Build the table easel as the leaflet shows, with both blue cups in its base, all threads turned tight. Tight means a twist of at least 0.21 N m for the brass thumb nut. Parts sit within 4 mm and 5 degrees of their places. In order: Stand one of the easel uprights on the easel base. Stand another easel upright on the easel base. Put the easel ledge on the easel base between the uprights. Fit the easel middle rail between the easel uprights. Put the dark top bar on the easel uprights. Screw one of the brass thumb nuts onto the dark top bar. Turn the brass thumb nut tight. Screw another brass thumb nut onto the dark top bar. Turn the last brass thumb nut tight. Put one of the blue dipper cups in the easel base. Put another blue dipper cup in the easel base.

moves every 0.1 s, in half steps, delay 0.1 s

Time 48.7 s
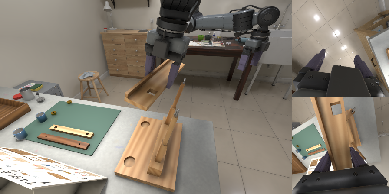C534 R514547339481598507589520458059e466441347 L625572414500600500413500451094e571528483

R558502466503478502500
R537530475503484502500
R516534488502490501500
R502524497
R496514500
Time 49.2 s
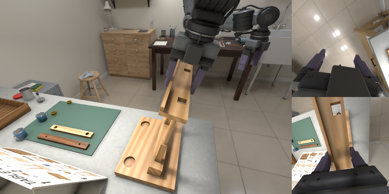C534 R523551334479597507593522471059e479444351 L625572414500600500413500451094e571528483

R498504499
hold
hold
R499504502
R496514503
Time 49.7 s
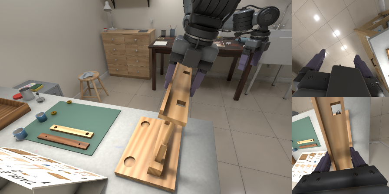C534 R523553334479598507593522471059e479445351 L625572414500600500413500451094e571528483

R495526502
R494538503
R491552504501500498500
R488562505
R484568505
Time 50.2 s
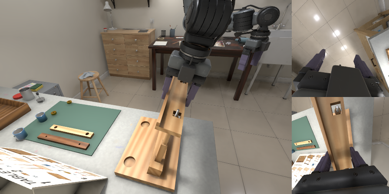C534 R521565335480598507593522471059e480453352 L625572414500600500413500451094e571528483

R484574505
R484576505
R485570506
R489552503500498500500
R492536502
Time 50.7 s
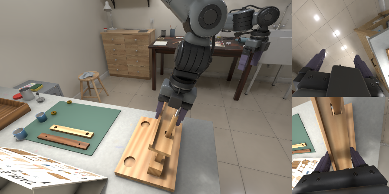C534 R516585336479598508593522471059e482466355 L625572414500600500413500451094e571528483

R495524502500500500500
R497516501
R497510501
R496510503
hold
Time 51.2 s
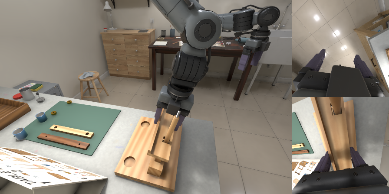C534 R516588336480598507593522471059e482469356 L625572414500600500413500451094e571528483

hold
R497508505
R498504503
R498498503
R501492503
R502490501
R503490499
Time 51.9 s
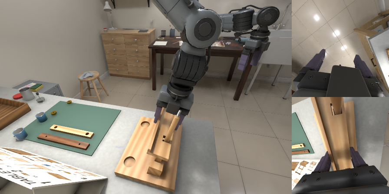C534 R516587336479598507593522471059e482468356 L625572414500600500413500451094e571528483

hold
hold
hold
R499502497
R499504497
R498508499
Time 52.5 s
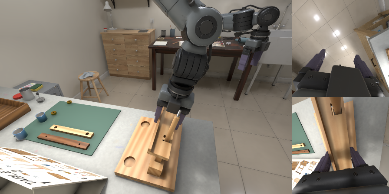C534 R516587336479598507593522471059e482468356 L625572414500600500413500451094e571528483

R497512501
R497512501
R497508501
hold
hold
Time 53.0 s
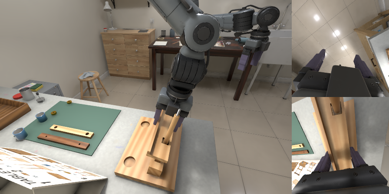C534 R515589336479598507593522471059e482470356 L625572414500600500413500451094e571528483

hold
R498508499
R496522500
R491540504
R488554505
R485562506
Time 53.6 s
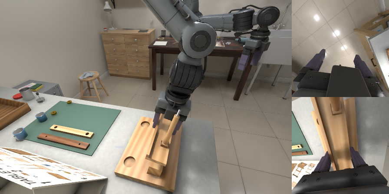C534 R514596337479598508593522471059e484476360 L625572414500600500413500451094e571528483

R486562504500498500500
R489552503
R493538505
R496524503
R498514503
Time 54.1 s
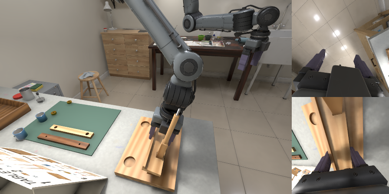C534 R511610337479598507593522472059e487488368 L625572414500600500413500451094e571528483

hold
hold
hold
R499504502500500500512
hold
hold
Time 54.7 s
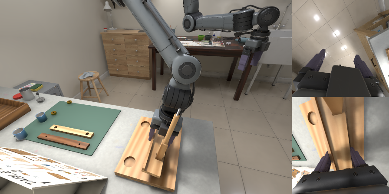C534 R511611337480598507594521472059e487488368 L625572414500600500413500451094e571528483

R498504503
R498504503501500503500
hold
R501496498
R501486498
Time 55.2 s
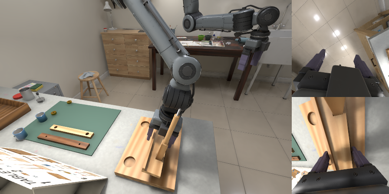C534 R511612338479597507593522472071e488489369 L625572414500600500413500451094e571528483

R504476497
R501460498
R489448503
R463452509
R436462519
